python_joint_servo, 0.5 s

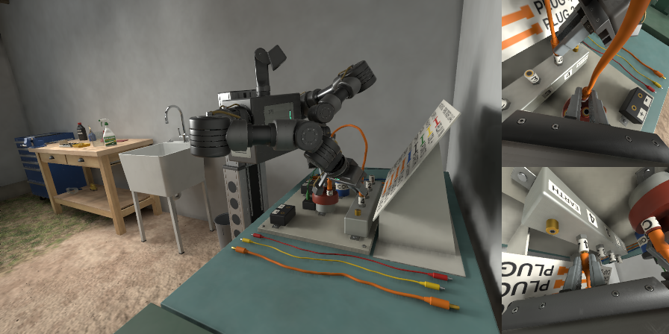R joints 93 54 -98 111 -40 9 79, 549 -185 927, 25 67 -70, -94 33 -1, 14. L joints 111 -11 -113 117 -45 -37 -17, 434 -159 925, 47 -55 -69, -76 -65 0, 14. Torso joints 656. Base. Camera 832 -958 1237, -66 70 -26, 74 67 -9
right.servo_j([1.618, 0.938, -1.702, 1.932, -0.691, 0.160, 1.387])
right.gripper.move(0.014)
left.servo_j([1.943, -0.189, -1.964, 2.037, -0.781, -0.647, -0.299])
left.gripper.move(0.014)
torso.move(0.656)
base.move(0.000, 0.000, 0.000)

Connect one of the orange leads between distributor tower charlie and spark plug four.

right.servo_j([1.615, 0.931, -1.704, 1.926, -0.702, 0.164, 1.391])
right.gripper.move(0.000)
left.servo_j([1.944, -0.190, -1.960, 2.032, -0.789, -0.622, -0.297])
left.gripper.move(0.000)
torso.move(0.655)
